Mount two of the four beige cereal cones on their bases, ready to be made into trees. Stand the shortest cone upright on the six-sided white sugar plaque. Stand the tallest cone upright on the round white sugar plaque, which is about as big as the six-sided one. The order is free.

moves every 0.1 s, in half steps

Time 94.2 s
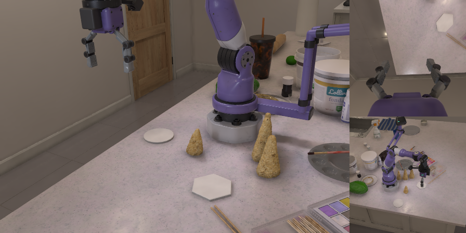C525 R466551412500600500585500447082

R500500500500500500476
R514512508500502500500
R536532520502506498500
R556548529504510496500
R570558537506512492500
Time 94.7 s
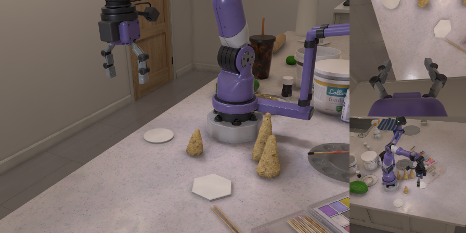C525 R473557415501600501583500444076

R576562541508512490500
R579564543510512490500
R581564543510514488500
R578564541512514488500
R574564539514512488500
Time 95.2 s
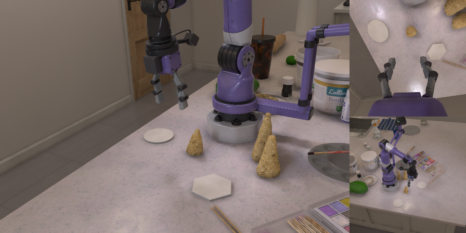C525 R496577428511599510574498433058

R572564539514512490500
R558558531512510492500
R540550522508506494500
R522534512504504496500
R508518504502502498500
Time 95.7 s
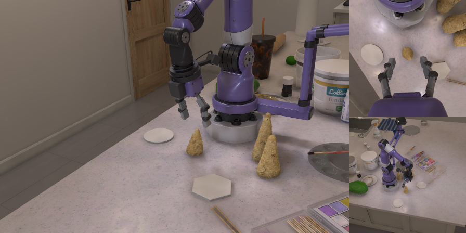C525 R508590435517597517570500428058

R500508500
hold
hold
R500504500
R498528498
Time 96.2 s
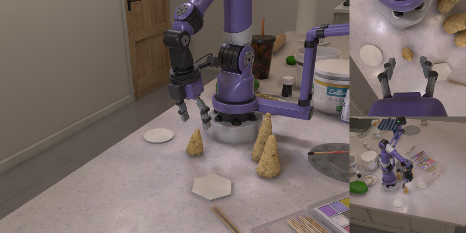C525 R508592435517597517569500428058

R496552496
R498556498
R498546500500500500500
R498528500
R500512500
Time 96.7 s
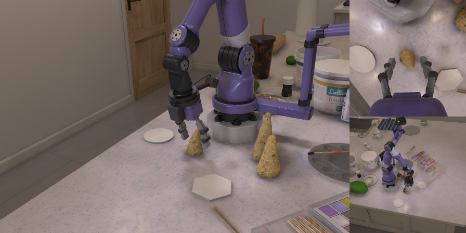C525 R507604434518597518569500428058

hold
hold
hold
R500500500500500500470
hold
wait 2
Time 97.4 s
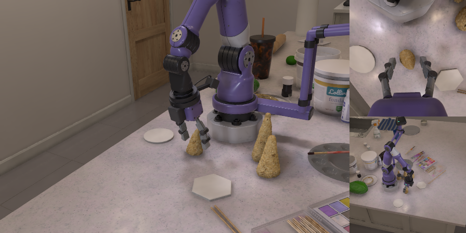C525 R507604434518597517569500428056

hold
hold
hold
hold
R500476498500494500500
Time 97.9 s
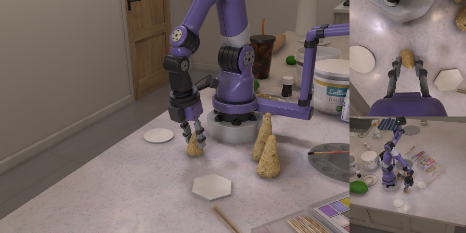C525 R507603434518597518570500428028

R502450488500488500500
R508444458500478500500
R513450428500470498500
R517468408500466498500
R519488398500466500500
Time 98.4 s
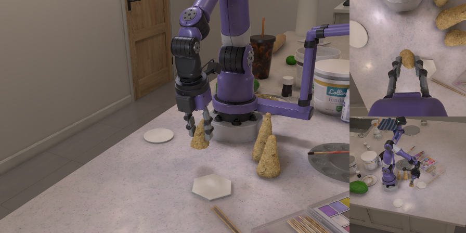C525 R510591417513597522585501448028

R521502398498466500500
R519510404498468498500
R513520426498476498500
R509526452498484500500
R506522476498492500500
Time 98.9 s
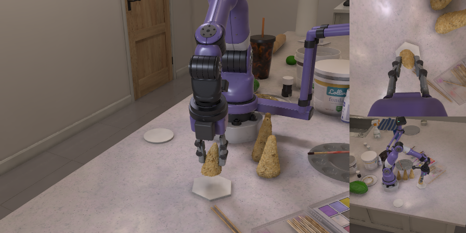C525 R514595398508597524595500468028

R502512492
R500506498
hold
hold
hold
R500510500
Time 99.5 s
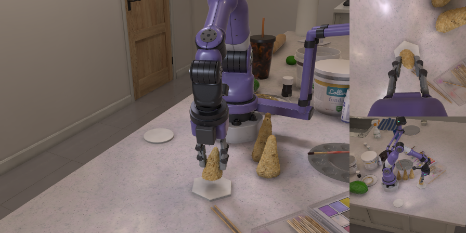C525 R514596398508597524595500468028

R500520500
R500524500
R500520500
R500514500
R500508500500500500530
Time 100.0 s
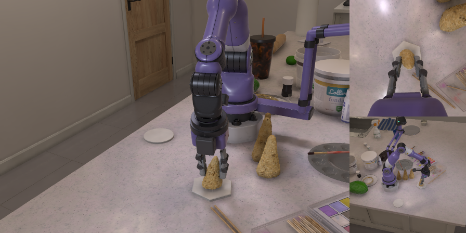C525 R514602398508597524595500468028

hold
R500500500
hold
hold
hold
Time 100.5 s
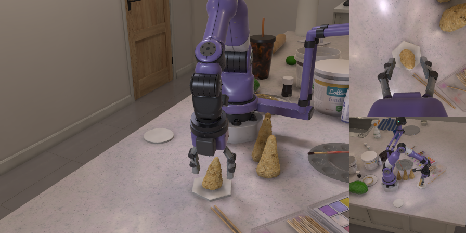C525 R514602398508597524595500468058

hold
hold
R504470504498496500500
R510440510498492498500
R528432524498486496500
R546438537500482496500
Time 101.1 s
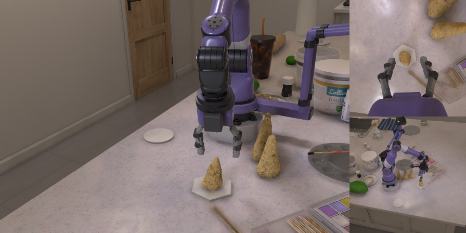C525 R519590401508597523597498476058

R561450547500482498500
R567460553500482498500
R569468557502480498500
R569472557502480500500
R567476555502482500500
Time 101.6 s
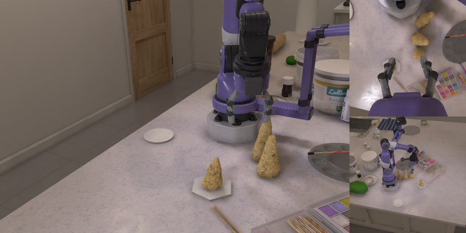C525 R537580416503597523600499494058

R563480551502484500500
R548494541502488502500
R532506530502492502500
R516510514
R506510504
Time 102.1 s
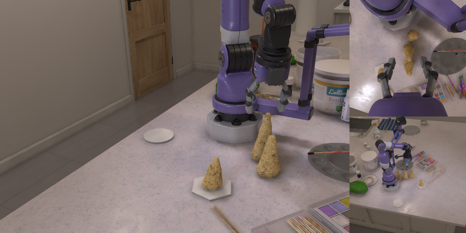C525 R546580424499597524600501502058

hold
hold
R500500500
hold
R500504500
R502526498
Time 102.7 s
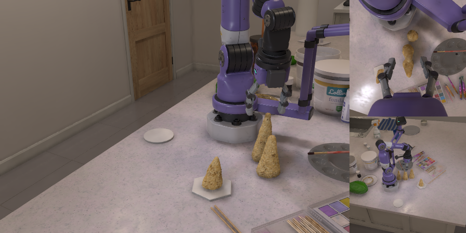C525 R546582424500597524600500502058

R502550498
R502562498502498500500
R500562500
R500554500
R500540500
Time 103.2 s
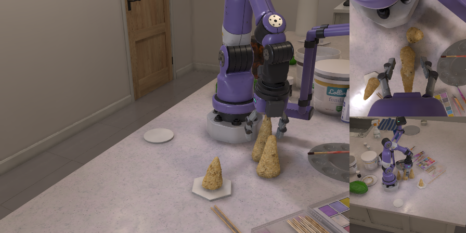C525 R547596424499597526600500502058

R500524500
R500512500
hold
hold
hold
R500500500500500500473
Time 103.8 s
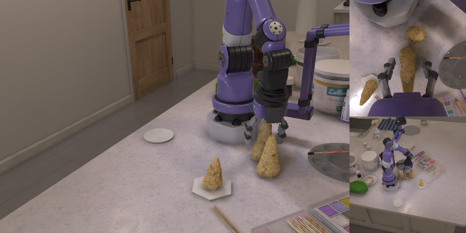C525 R546600424499597525600500503058

hold
hold
hold
hold
hold
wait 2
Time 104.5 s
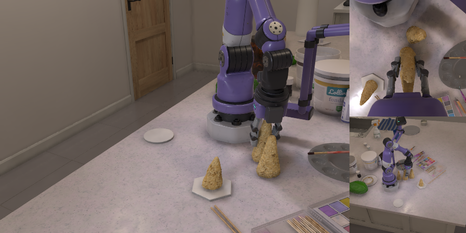C525 R546600424499597525600500503032

R498474500500506500500
R490450500500514500500
R462446502500524500500
R436452507500534500500
R420470513500538500500
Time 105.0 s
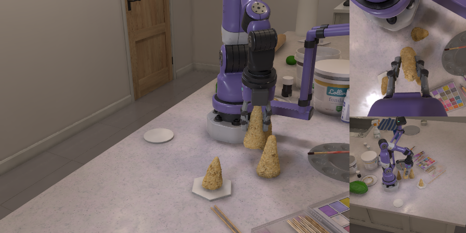C525 R539589425504597524599499485032

R412486519502538502500
R410496525502538502500
R410498529500538502500
R412500535500538502500
R416500541502538502500
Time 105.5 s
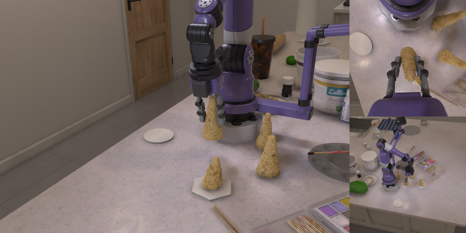C525 R517587430513597521589498454032

R421500547502538504500
R423500553502538504500
R425500557502538502497
R429500561502538502496
R435504565502538502509
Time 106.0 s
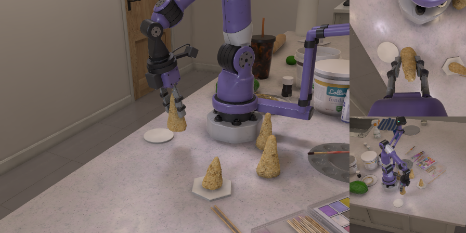C525 R494587446520597515564499423032

R441508567502536502500
R455518555502528502500
R470526538502518502500
R484522520
R494512506502502502500
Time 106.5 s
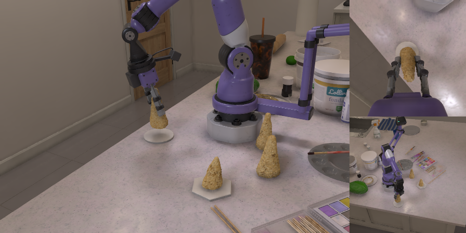C525 R484592458523597511546499411032

hold
R500502500
hold
hold
R500512500
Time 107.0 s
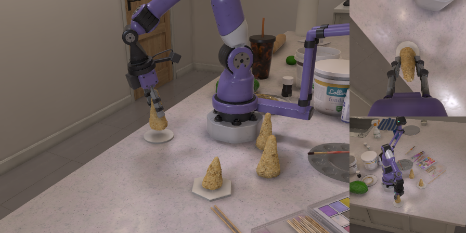C525 R483593458522597511546500411032

R500522500
R500524500
R500520500
R500514500
R500508500500500500526
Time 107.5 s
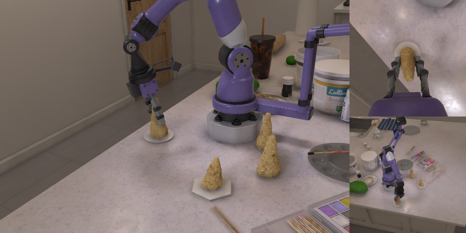C525 R484598458522597511546500411032

hold
hold
hold
hold
hold
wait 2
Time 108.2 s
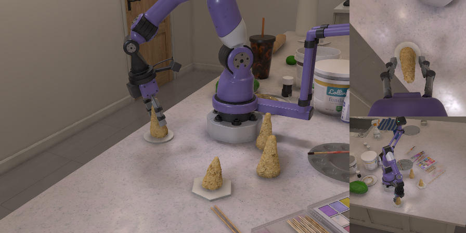C525 R483598458522597511546500411058

hold
hold
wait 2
R500472500500500500524
R500444500
R500426500
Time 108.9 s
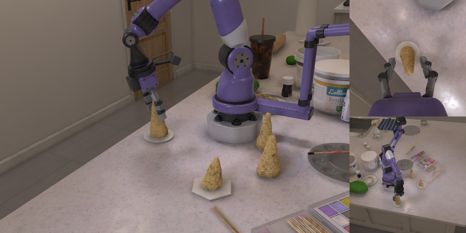C525 R483594458522597511546500411058

R500418500
R500418500
R500422500502500500500
R500434500
R502450500
